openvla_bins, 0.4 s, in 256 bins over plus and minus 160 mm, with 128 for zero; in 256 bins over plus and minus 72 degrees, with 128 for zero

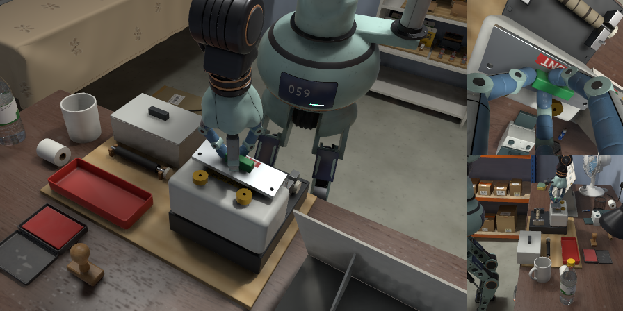R 1 0 701, 3 67 74, 88 34 -34, 15, tips 0 -19 144, 11 6 146, -13 6 145. Base. Camera 648, 5 -76 -65

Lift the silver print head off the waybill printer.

125 135 136 128 128 128 1 128 127 128 128 128 128 129 129 128 128 128 128
